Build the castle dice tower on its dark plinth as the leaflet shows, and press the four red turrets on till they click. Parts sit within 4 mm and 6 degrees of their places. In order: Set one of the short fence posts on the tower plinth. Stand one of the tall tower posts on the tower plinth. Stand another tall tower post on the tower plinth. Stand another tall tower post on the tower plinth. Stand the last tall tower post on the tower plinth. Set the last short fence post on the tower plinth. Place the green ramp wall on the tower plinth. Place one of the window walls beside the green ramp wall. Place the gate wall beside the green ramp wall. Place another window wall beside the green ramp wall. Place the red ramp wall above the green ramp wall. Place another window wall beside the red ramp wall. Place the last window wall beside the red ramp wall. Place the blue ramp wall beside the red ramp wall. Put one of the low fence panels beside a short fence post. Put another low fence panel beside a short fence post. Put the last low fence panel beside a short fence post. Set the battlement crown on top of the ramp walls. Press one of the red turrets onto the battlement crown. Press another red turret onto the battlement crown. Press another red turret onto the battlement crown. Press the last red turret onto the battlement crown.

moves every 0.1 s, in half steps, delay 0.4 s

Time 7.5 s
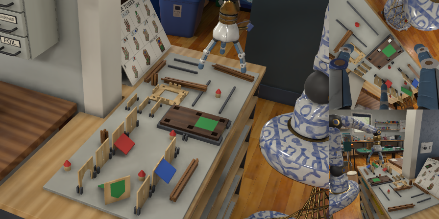C534 R555681592501600500490500401142t500418647i571541647m429541647e632602572

hold
B500496495
B500486482
B501473466
B501462451
B500454441
B499451438
B500454441
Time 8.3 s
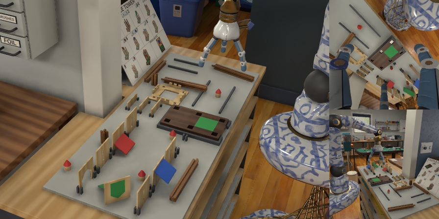C534 R557681598501600500486500401142t500418647i571541647m429541647e633602575

B500460448
B500470461
B500483478
hold
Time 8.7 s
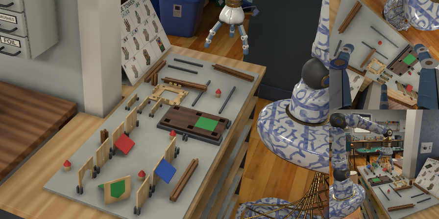C534 R566681633501600500470500405142t500418647i571541647m429541647e637602595

hold
hold
hold
hold
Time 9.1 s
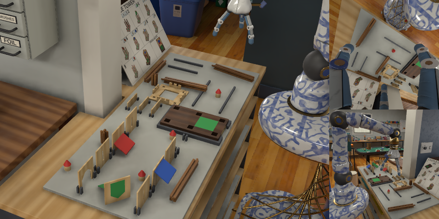C534 R575681652501600499460499408142t500418647i571541647m429541647e642602610

hold
R474512501500506500500t500503500i498499500m502499500
R446526504500514500500t500508500i493496500m507496500
R418540505500524500500t500512500i490494500m510494500
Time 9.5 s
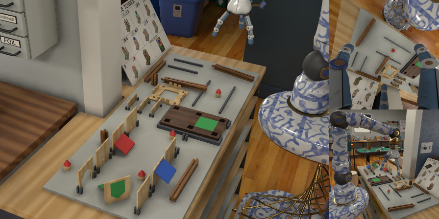C534 R574681651501600499461500408142t500418647i571541647m429541647e642602609

R403546504500534500500t500511500i491495500m509495500
R396548505501540503500t500508500i491495500m509495500
R395552507501544503500t500506500i491495500m509495500
R396552505501548503500t500505500i491495500m509495500
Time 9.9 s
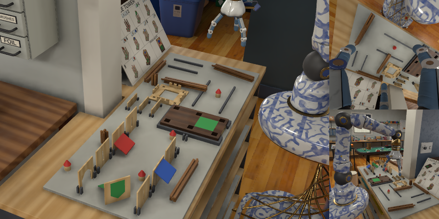C534 R567684652501600499454500411137t500424647i566538647m434538647e635602608

R396552505499552502500t500505500i491495500m509495500
R396554505499552502500t500506500i491495500m509495500e400564496
R398554506501552504500t500507500i491494500m509494500e406570501
R399556504501550504500t500508500i491494500m510494500e415576506
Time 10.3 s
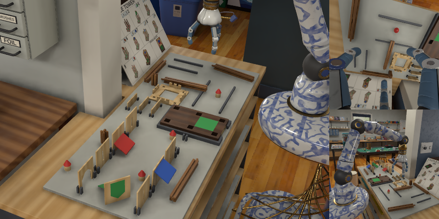C534 R546695653502600500430501429112t500435647i555532647m445532647e610608605

R401558505501546503500t500508500i490494500m510494500
R402560505501542503500t500508500i490494500m510494500
R407562505501538504500t500508500i491495500m505497500
R427558503499528504500t500509500i495497500m505497500
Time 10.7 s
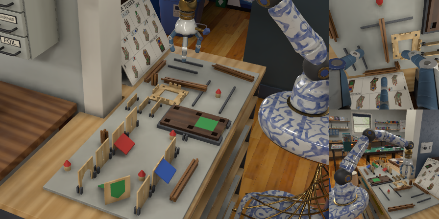C534 R524706654501600500409501459091t500442647i544525647m456525647e588622605

R450548503499518502500t500512500i497498500m504498500
R474528501501510503500t500502499i496498499m505498499
Rt500511497i485491495m516491495
Rt500504500i499500500m501500500
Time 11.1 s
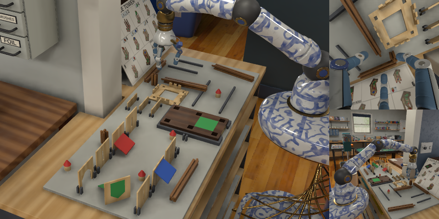C534 R505719655501600500401501488068t500452647i534519647m465520647e572641609

Rt500509499i493496498m507496498
Rt500500501i507504502m493504502
Ri505503501
R500498500
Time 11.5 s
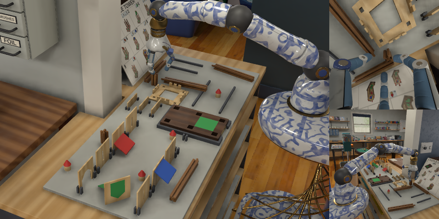C534 R500724656500600500400501494048t500462645i525514645m475515645e568649612

R498498499
hold
hold
hold
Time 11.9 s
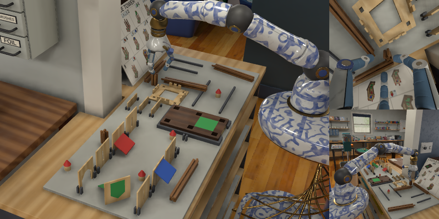C534 R500724656500600500400500494052t500465646i529517646m471517646e568649612

Rt500510502i504502500m507496502
Rt500508504
Rt500508503i503502500m507496502
Rt500512501m507496502
Rt500516498m507495501
Rt500517497m509495500
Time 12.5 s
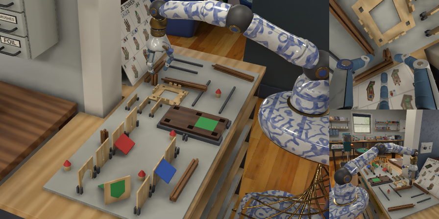C534 R500724656500600500400500494054t500466647i531518647m470518647e568649612

Rm511494498
Rm511493497
Rm509495497
hold
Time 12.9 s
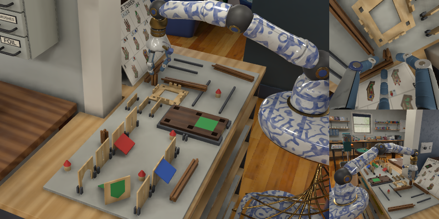C534 R500724656500600500400500494040t500481649i534520647m479513650e568649612

hold
R502516507498502499500
R502532511498504499500
R501538509
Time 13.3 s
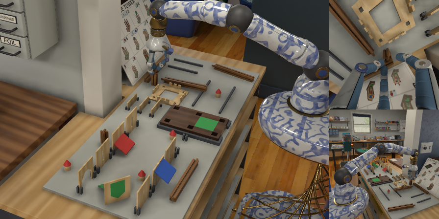C534 R500724656500600500400500494023t500492647i534520647m490505648e568649612

R501534503
R500522500
hold
hold
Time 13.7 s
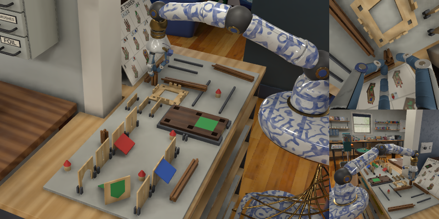C534 R500727657500600500400500495022t500492647i534520647m492505647e567650613

hold
R499498497t500504500i496498500m504497500
R498498495
Ri496498500
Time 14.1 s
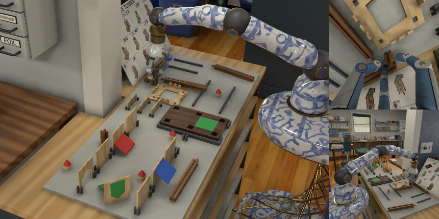C534 R500732657500600500400500495022t500492647i534520647m492505647e566652614

Ri496498500
R500500500i496498500
Ri496497500
Ri496497500
Ri496497500
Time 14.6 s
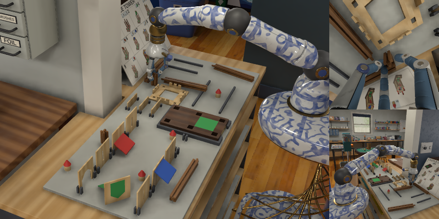C534 R500732656500600500400500495018t500493648i531518647m493504648e566652613

Rt500507496i495497498m508495495
R500498500t500514492i486492494m517489488
R500488500t500520488i478487489m525485481
R500474500t500521487i477487488m526484479
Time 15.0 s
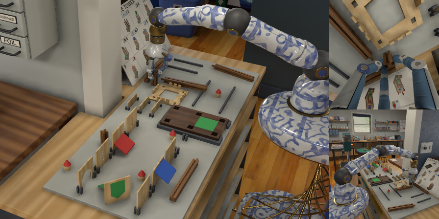C534 R499732656500600500400500495014t500493648i527515647m493504648e566652613

R502458501
R502452501
R502468501
R500488500
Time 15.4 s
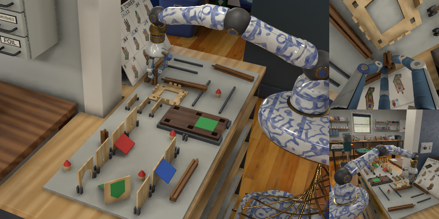C534 R499731656500600500400500495011t500496647i525514646m495504647e566652613

hold
hold
hold
R512482485500492500500e507480479
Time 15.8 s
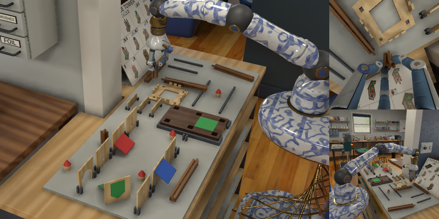C534 R500723656500600500400500495010t500496647i525514645m495505647e568649614

R529466468500482500500e520454461
R547462445500470500500e537430443
R562472429500460500500
R569480419500450500500
R573484416500442500500
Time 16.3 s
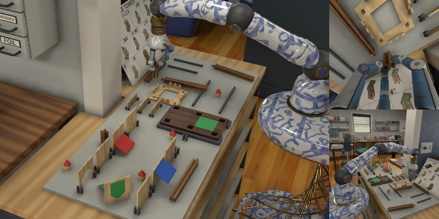C534 R501721654500600499400500491010t500496647i525514645m495505647e568647612

R573490416500438500500
R571494415500436500500
R571496415502432501500e577444474
R573498414502430501500e577450481
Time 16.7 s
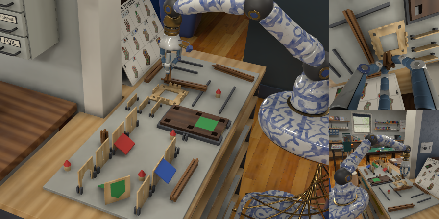C534 R514715639499600499408499461010t500496647i525514645m495505647e579631600

R573500414502432501500e576456489
R573504416500434500500
R570506417500438500500
R570508417502442501500
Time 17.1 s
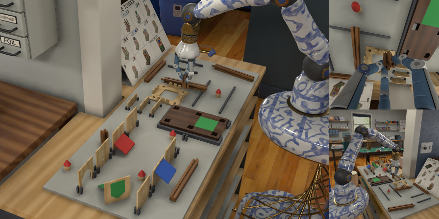C534 R529714622498600500436498423010t500496647i525514645m495505647e596617593

R570514417502448501500
R567518420501456498500
R553524436501466498500
R537526456500476500500
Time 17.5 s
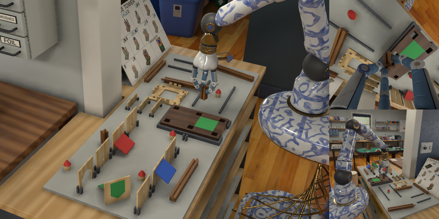C534 R544715604497600499478498402010t500496647i525514645m495505647e612608593

R519518477
R507506492
hold
hold
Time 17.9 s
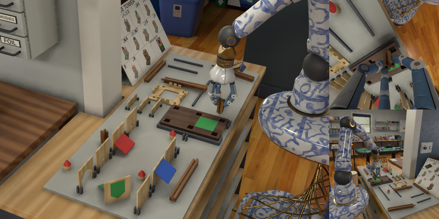C534 R557720589497600500508500400010t500496647i525514645m495505647e621605593

hold
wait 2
R500512500499500497500
R500524500499500496500
R498524499
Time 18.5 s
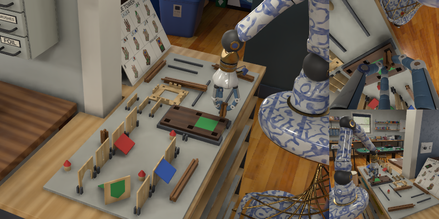C534 R558721587497600499511499401010t500496647i525514645m495505647e622605593

R498518499
R500514500
R500512500
R500510500
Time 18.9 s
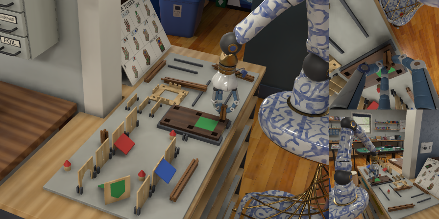C534 R558725587499600499511499401010t500496647i525514645m495505647e619606592

R502510501
hold
hold
hold
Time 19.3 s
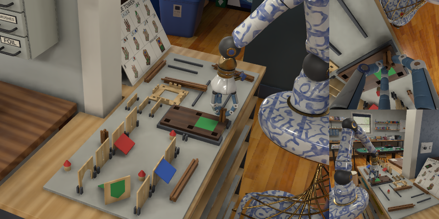C534 R558727587499600499511499401010t500496647i525514645m495505647e617607590

R500508500
R500516500
R500514500
hold
hold
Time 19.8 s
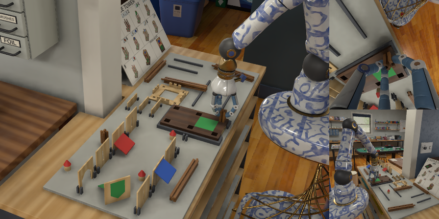C534 R558729587499600499511499401010t500496647i525514645m495505647e616607590

R500500500t500515490i480489491m521486483
R500498500t500497497i490495496m503496493
Rt500478501i502502500m482509499
Rt500474501i507504501m474514500
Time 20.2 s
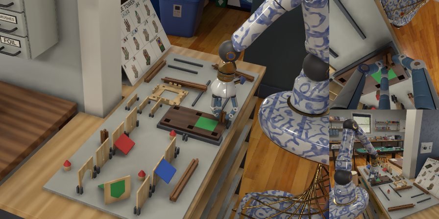C534 R558731587499600499511499401010t500496647i524514645m495505647e614608589

Rt500477500i508505501m474516501
Rt500485500m485509501
Ri502502501
R500494500t500500501i498499500m503499500
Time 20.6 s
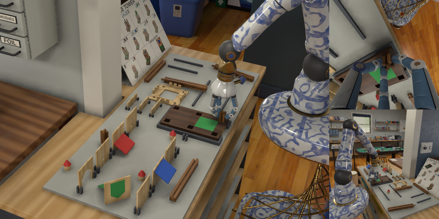C534 R559731587499600499511499401023t500484646i525514645m488506645e614608590

R501472498t500504499m504498499
R499448491t500511497i489494497m511493497
R487438464t500501500i499500500m500499500
R476442432t500506499i492495498m507496498e515498482
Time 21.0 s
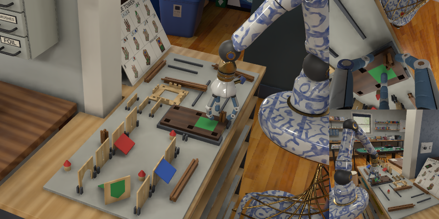C534 R558731587499600499511499401056t500465647i532518647m469518647e615608590

R466458405t500496502i503501502m497502502
R462476393500496500500t500497501i502501501
R461488390500478500500
R459494390500460500500t500498500
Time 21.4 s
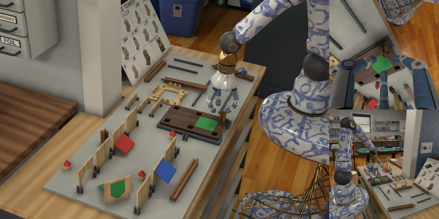C534 R557720582498600499511499401043t500471646i526515645m475514645e620606591

R459500390500444500500
R459508390500434500500
R461516390498428499500e451546446
R460522392498426499500
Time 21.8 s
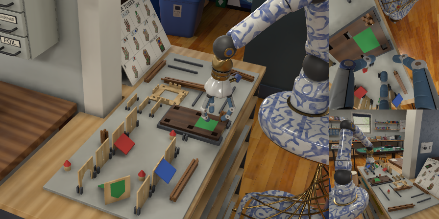C534 R548715560499600500521500402047t500468647i527516646m473515647e616608583

R462536397498430499500
R465550409498436499500
R474558436497452501500
R484556462497470501500
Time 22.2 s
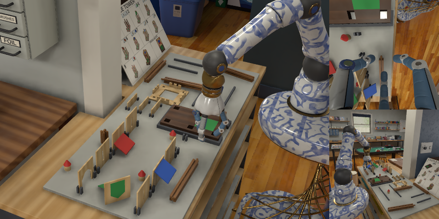C534 R540717536500600500564500423048t500468647i527516646m473516647e606617572

R493536485499484502500
hold
hold
hold
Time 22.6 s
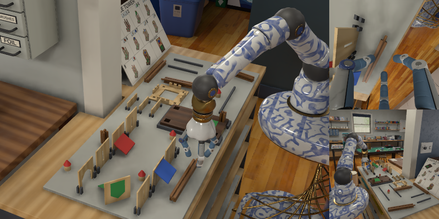C534 R534728519502600500589498454048t500468647i527516646m473516647e595630562

hold
hold
Rt500493500i495497501m505497501
hold
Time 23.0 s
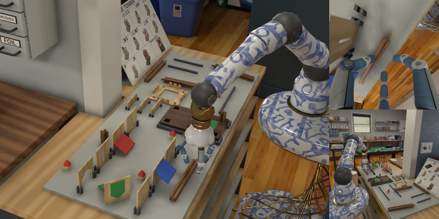C534 R533731518501600500591499459048t500468647i527516646m473516647e593633560

Rt500494500i495497501m505497501
Ri495497501m505497501
Ri495497501m505497501
Ri495497501m505497501
Ri495497501m506497500
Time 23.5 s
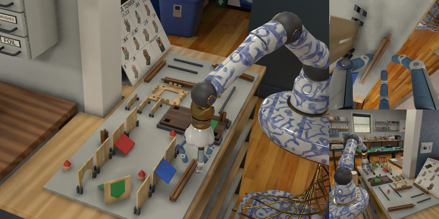C534 R533731518501600500591499458046t500462647i524514647m476514648e593633560

Ri494497500m507496499
Ri493496499m508496498
Ri492495498m508495498
Ri492495498m506496498
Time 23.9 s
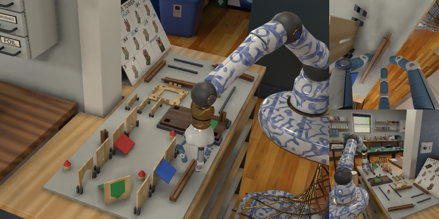C534 R533731518501600500591499458039t500461647i519511649m482511649e593633560

hold
R499502502
R501520503499500497500
R501540504499500496500m501500500
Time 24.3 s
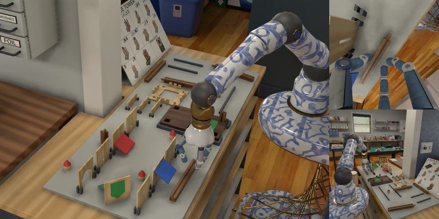C534 R533731518501600500591499458026t500461647i511506648m490506647e593633560

R499546504
R499538502
R500520500
R500506500
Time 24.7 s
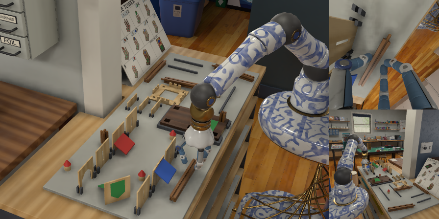C534 R533734519502600499591498458022t500461647i507504647m492504647e592634560

hold
hold
R497500501t500505500i496498500m504498500
R495500502
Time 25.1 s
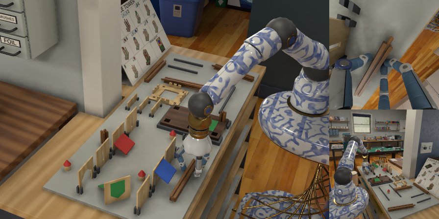C534 R533740519503600500591497458021t500461647i507504647m492504647e590637559

Rt500505500
Rt500505500
Rt500505500
Rt500505500
Rt500505500
Rt500504499i491495495m509496495
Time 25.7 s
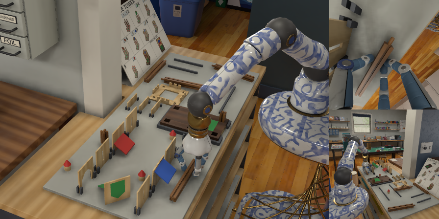C534 R533740519503600500591497458017t500466647i506504648m493503648e590637560

Rt500512495i481489487m519490487
Rt500519491i473484478m527485478
R500490500t500521490i472484476m529484476
R500474500i472484476
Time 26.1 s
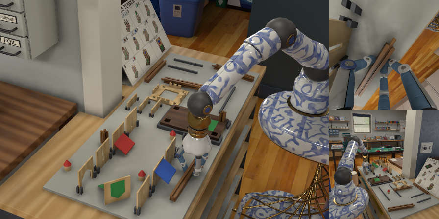C534 R533740519503600500591497458014t500471647i506504648m493503648e590637560

R500458500e515484501
R502452501m528485477
R502468501
R499488502
